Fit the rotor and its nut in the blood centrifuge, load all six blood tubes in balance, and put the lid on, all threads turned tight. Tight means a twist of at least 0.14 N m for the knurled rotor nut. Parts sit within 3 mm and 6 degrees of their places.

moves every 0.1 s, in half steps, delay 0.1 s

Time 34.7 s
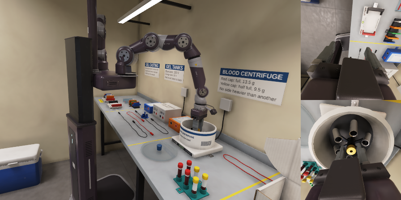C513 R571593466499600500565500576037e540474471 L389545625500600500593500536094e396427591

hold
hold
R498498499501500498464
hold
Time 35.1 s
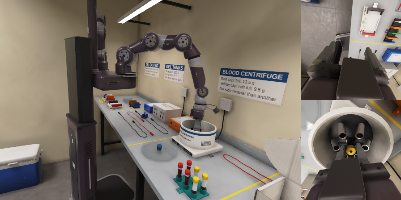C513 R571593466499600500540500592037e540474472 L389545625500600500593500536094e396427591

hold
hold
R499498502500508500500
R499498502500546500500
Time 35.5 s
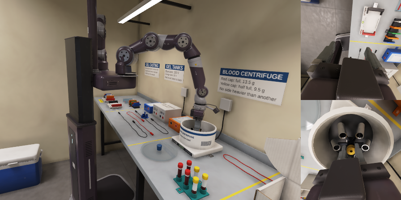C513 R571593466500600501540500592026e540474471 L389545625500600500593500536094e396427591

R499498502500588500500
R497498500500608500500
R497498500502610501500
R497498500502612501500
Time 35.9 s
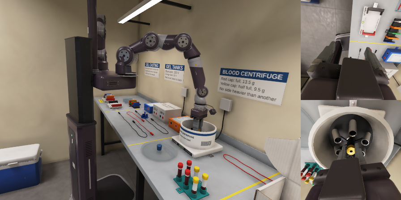C513 R571593466500600500582500558026e540474472 L389545625500600500593500536094e396427591

R496498499502612501500
R496498499502610501500
R496498499500610500500
R494498498500610500500
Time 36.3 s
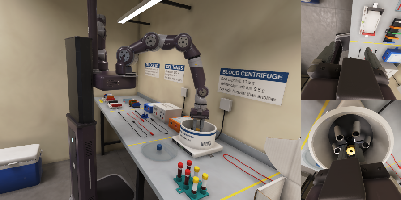C513 R572593466500600500598500478026e540474472 L389545625500600500593500536094e396427591

R493498500502612501500
R493498500502612501500
R493498500502612501500
R492498501502612501500
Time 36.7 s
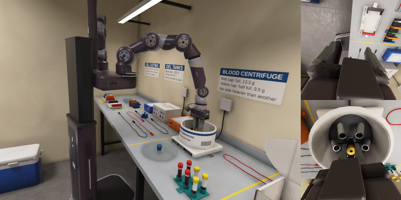C513 R572593466500600500549500413026e540474472 L390544625500600500593500536094e396427591

R492498501502610501500
R492498501502610501500
R490498503502612501500
R490498503502612501500
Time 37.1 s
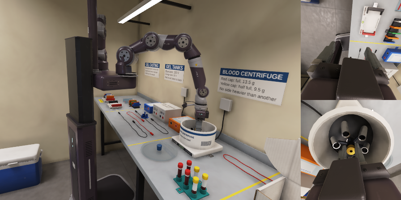C513 R572593465500600500469500405026e540474472 L390544625500600500593500536094e396427591

R492498504503610500500
R492498504503612500500
R494496505502612501500
R494496505502612501500
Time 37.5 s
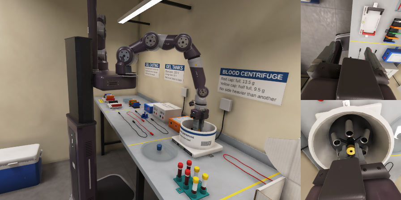C513 R572593465500600500409500459026e540474471 L389544625500600500593500536094e396427591

R494496505503612500500
R495496504503612500500
R495496504503612500500
R496496505501612498500
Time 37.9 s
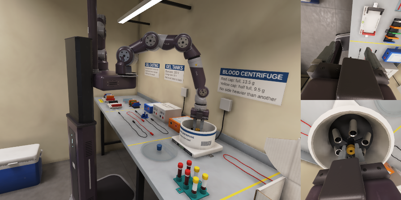C513 R571593465499600500409499541026e540474471 L389544625500600500593500536094e396427591

R496496505501610498500
R496496505501610498500
R498496503500604500500
R498496503500566500500
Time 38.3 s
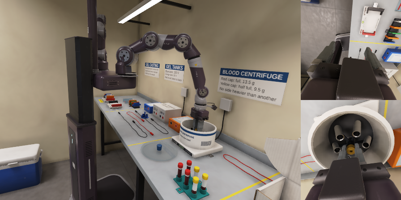C513 R571593465500600500459500591026e539474472 L389544625500600500593500536094e396427591

R498496503501524498500
hold
hold
R498496503500500500511
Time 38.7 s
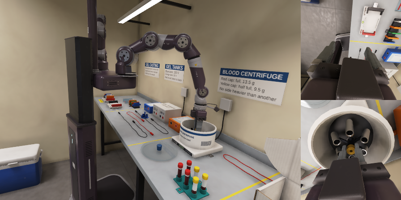C513 R571593465500600500498500600026e539474472 L389544625500600500593500536094e396427591

hold
hold
hold
R498498499501492498500
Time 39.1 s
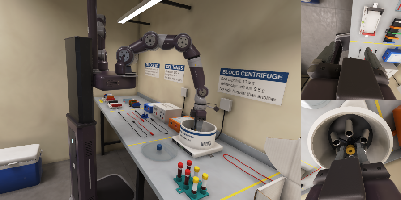C513 R571593466499600500498500600037e539474472 L389545625500600500593500536094e396427591

R498498499500452500500
R498498499500412500500
R498498499500392500500
R498498499500388500500
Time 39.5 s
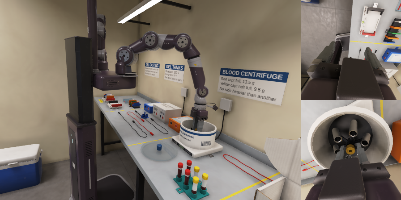C513 R571593466500600500465500594037e539474472 L389545625500600500593500536094e396427591

R500498500500388500500
R500498500500388500500
R497500500500388500500
R497500500500390500500
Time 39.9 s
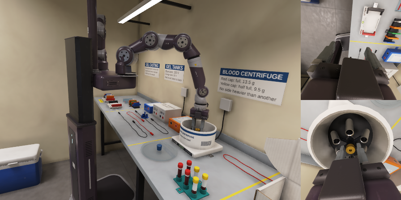C513 R571593466499600500407499536037e539474472 L389545625500600500593500536094e396427591

R498498499500390500500
R498498499500388500500
R498498499500390500500
R499498502500390500500
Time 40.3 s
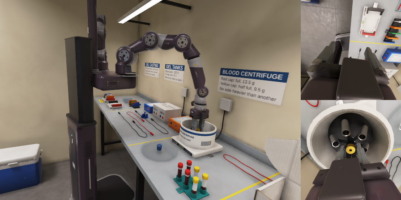C513 R571593466499600500411499455037e539474472 L389545625500600500593500536094e396427591

R499498502500390500500
R498498499500388500500
R498498499500388500500
R498498499500388500500
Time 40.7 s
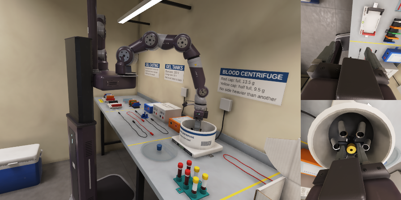C513 R571593466499600500463500407037e539474472 L389545625500600500593500536094e396427591

R497498500500388500500
R497498500500388500500
R498498499501390498500
R498498499500388497500
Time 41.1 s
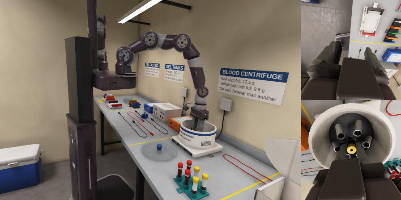C513 R571593466499600500553501415037e539474472 L389545625500600500593500536094e396427591

R498498499498388499500
R500498500498388499500
R500498500500390500500
R500498500500388500500
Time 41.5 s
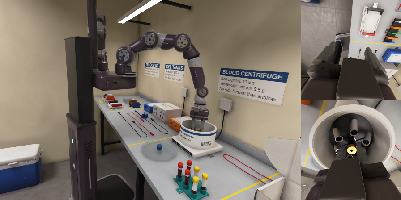C513 R571593466500600500598500482037e539474472 L389545625500600500593500536094e396427591

R498498499498390499500
R497498500498388499500
R497498500500388500500
R498498499500396500500
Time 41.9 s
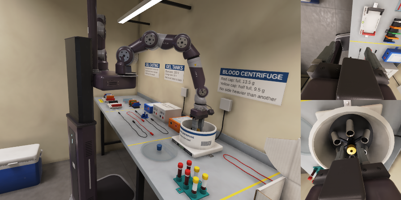C513 R571593466500600500579500562037e539474472 L389545625500600500593500536094e396427591

R498498499500436500500
hold
hold
R497498500500500500464
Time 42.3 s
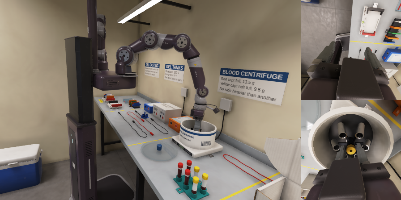C513 R571593466499600500540500592037e539475472 L389545625500600500593500536094e396427591

hold
hold
hold
R500500500500508500500
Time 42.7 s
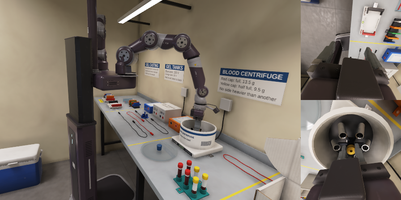C513 R571593466499600500539500592026e539474472 L389544625500600500593500536094e396427591

R500500500500546500500
R500500500501588498500
R500500500500608500500
R498500499500610500500
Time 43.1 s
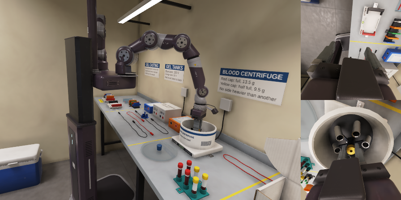C513 R571593466500600500568500573026e539475472 L389545625500600500593500536094e396427591

R498498499501612498500
R497498498500612500500
R496498499502610501500
R496498499502610501500
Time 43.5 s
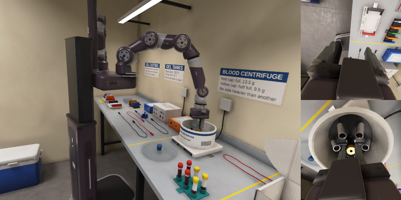C513 R571593466500600500600500499026e539475472 L389545625500600500593500536094e396427591

R494498498500610500500
R494498498500610500500
R493498500502614501500
R493498500502612501500
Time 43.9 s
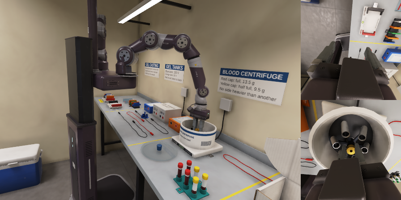C513 R572593466500600500567500426026e539475472 L390544625500600500593500536094e396427591

R492498501502612501500
R492498501502612501500
R492498501502612501500
R490498503502610501500
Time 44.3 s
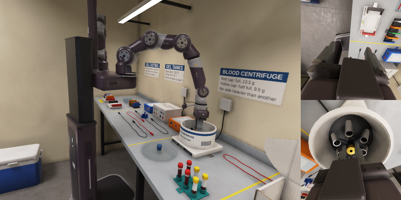C513 R572593465500600500489500401026e539475472 L390544625500600500593500536094e396427591

R490498503502612501500
R492498504502610501500
R492498504503610500500
R492498507503610500500
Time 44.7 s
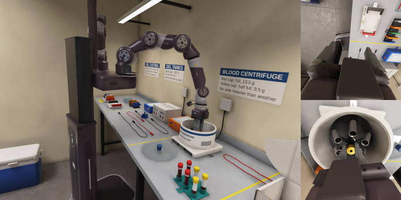C513 R572593465500600499419499442026e538475472 L390544625500600500593500536094e396427591

R494498505503612500500
R494498505503612500500
R495498506503612500500
R496498505502612501500
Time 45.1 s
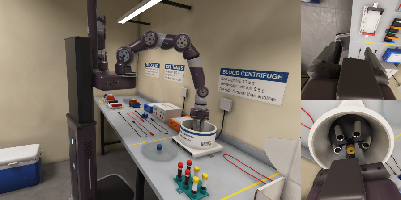C513 R571593465500600500402500521026e538475472 L389544625500600500593500536094e396427591

R496498505502610501500
R496498505501610498500
R496498505503612500500
R498496503503604500500
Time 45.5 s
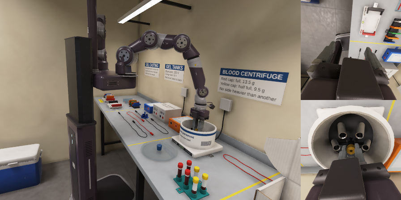C513 R571593465500600500450500586026e538475472 L389544625500600500593500536094e396427591

R498496503500562500500
R498496503500522500500
hold
hold
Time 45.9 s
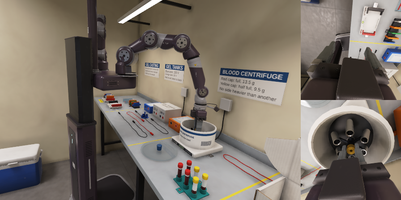C513 R571593465500600500497500600026e538475472 L389544625500600500593500536094e396427591

R498496503500500500511
hold
R497498500500492500500
R498498499500452500500
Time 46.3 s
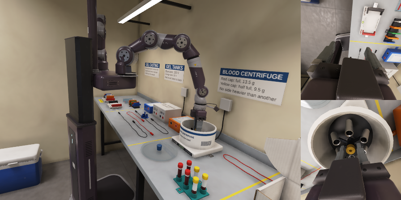C513 R571593466500600500498500600037e538475472 L389545625500600500593500536094e396427591

R498498499500410500500
R498498499500392500500
R498500499500390500500
R500498500500390500500
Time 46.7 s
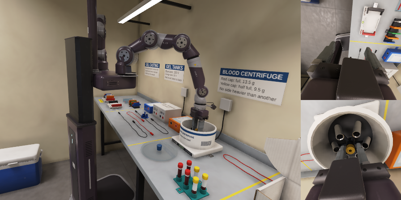C513 R571593466500600500446500584037e538475472 L389545625500600500593500536094e396427591

R499498502500388500500
R497498500500386500500
R498498499500388500500
R498498499500390500500
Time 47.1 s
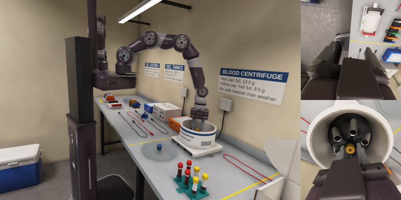C513 R571593466500600500401500516037e538475472 L389545625500600500593500536094e396427591

R498498499500390500500
R498498499500390500500
R500498500500388500500
R499498502500388500500
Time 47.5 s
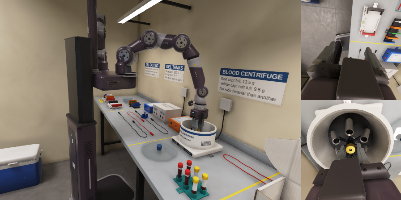C513 R571593466500600500421500438037e538475472 L389545625500600500593500536094e396427591

R497498500500388500500
R498498499498388499500
R498498499498390499500
R497498500500390500500
